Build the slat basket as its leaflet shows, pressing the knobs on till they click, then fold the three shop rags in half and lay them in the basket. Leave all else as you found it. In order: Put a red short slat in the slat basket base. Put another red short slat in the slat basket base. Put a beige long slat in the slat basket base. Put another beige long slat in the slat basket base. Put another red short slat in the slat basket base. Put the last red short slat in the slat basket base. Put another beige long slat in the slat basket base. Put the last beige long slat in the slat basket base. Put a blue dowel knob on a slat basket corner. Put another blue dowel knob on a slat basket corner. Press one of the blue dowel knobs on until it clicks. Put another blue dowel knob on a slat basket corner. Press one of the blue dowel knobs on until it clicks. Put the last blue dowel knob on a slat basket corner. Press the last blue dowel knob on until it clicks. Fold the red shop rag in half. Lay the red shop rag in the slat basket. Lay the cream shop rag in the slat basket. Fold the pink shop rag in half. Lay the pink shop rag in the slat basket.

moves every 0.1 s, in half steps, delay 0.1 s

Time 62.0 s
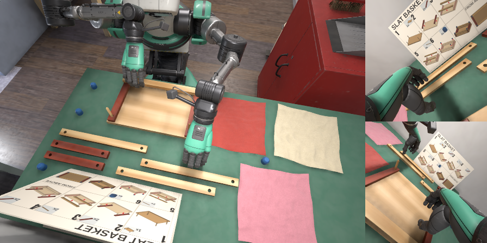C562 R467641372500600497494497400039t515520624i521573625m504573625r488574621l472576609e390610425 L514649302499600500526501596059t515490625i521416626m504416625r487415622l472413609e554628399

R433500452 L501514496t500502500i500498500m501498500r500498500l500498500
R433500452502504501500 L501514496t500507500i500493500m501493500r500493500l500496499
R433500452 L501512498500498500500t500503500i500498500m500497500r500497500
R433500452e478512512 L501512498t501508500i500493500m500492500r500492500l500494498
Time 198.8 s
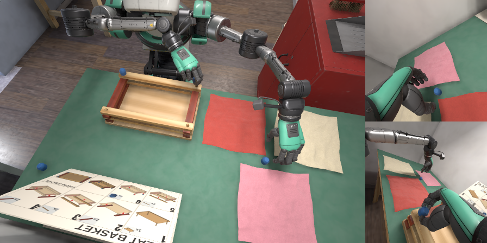C562 R520645378525596486552475418020t515529624i523565625m506563625r490542557l478541552e409613415 L584653305500600499484501599060t515491624i521416626m504416625r487415622l472413609e577631410

R507496496513502521500t501503499m500499499r500500502l500499502
R507496496513502521500t501505499m500498499
R506496495511502518500
R506498495512500516500t501507499i500495499m500497500
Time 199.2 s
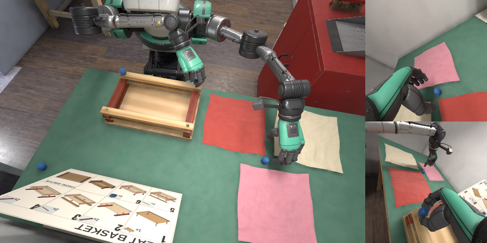C562 R521645377511599495553490416020t515529624i523564625m506563625r490542560l478540554e418611415 L584653305500600499484501599060t515491624i521416626m504416625r487415622l472413609e577631410

R505500497509500513500t501509498i500494499m500497499r499500498l500501499
R502502499505502510500t501508498l501501498
R502500499502502507500t501506498m500498499r500501498
R500500500501500502500t501504499i499496499m500499500r500500499e507492504
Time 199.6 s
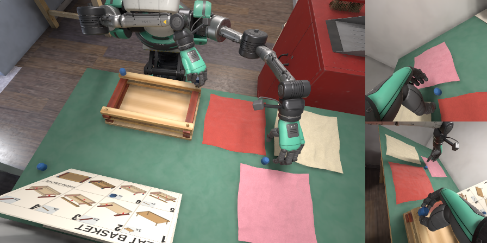C562 R522645376502600501553500415018t515530624i524564626m506562625r490542558l479541553e424610415 L584653305500600499484501599060t515491624i521416626m504416625r487415622l472413609e577631410

Rt501503499r500500501l500500501
Rr500499502
Ri499497499l500499502
R500500500t500502500i500498499m500501500r500499502l501499502
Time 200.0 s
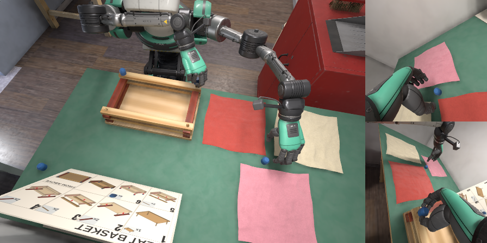C562 R522645376501600501553500415019t515529624i524564626m506562625r490542559l478541553e425609415 L584653305500600499484501599060t515491624i521416626m504416625r487415622l472413609e577631410

R500502500499500498500r500499502l501499502
R500502500t501504499i500497499m500499500
R500504500497500495500t501505499r500500501
R502506501497500495500r500501500
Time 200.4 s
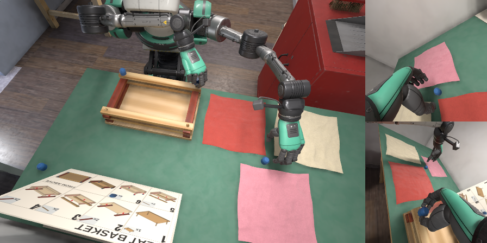C562 R522646376503600500553499415019t515529624i524564625m506563625r490541561l479539556e425610415 L584653305500600499484501599060t515491624i521416626m504416625r487415622l472413609e577631410

R500508500497500495500
R500508500r500500499l500501499
R499510502
R501508502
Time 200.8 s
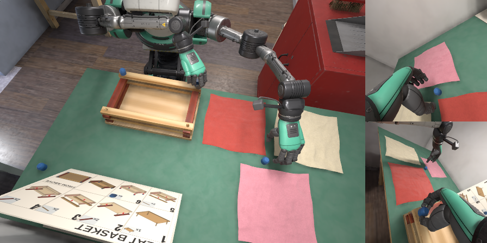C562 R522647376505600499553496415019t515529624i524564625m506562625r490541561l479540555e423610415 L584653305500600499484501599060t515491624i521416626m504416625r487415622l472413609e577631410

R500506500t501503499
Rr500500501l500500501
Rt501503500i499498500
Rt501505499
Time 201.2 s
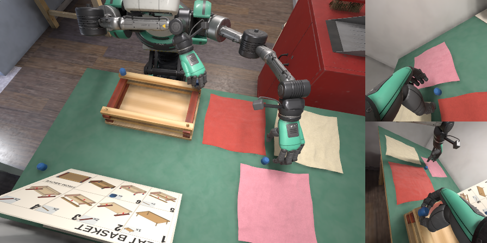C562 R522649376505600499553496415019t515528624i524564625m506562625r490541561l478540555e423611414 L584653305500600499484501599060t515491624i521416626m504416625r487415622l472413609e577631410

Rt501506499i499497499
Rt501505499r500500499
R500502500t501504499
R500504500t501503500i500498500
